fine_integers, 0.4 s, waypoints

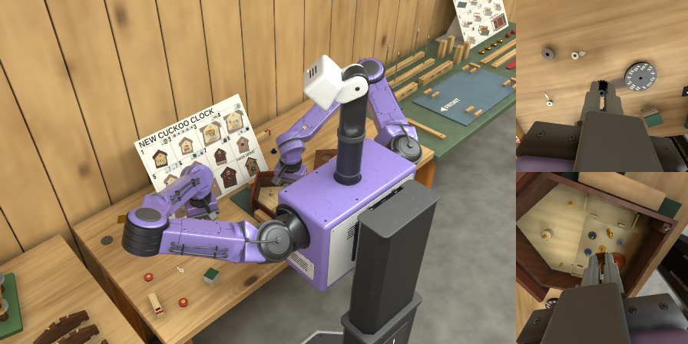R 324 -56 926, 0 0 -100, -87 -50 0, 11. L 399 235 913, 0 0 -100, -35 -93 0, 11. Base. Camera -563 742 2031, 61 -46 -64, -63 -77 -5
32404,-5566,92554,-27216,15688,-17,1055,39924,23451,91337,-30891,5666,-49,1106,0,0,0

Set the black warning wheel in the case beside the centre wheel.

32403,-5598,88369,-27213,15705,-9,2055,42542,19010,97241,-29326,11199,-18,0,0,0,-2
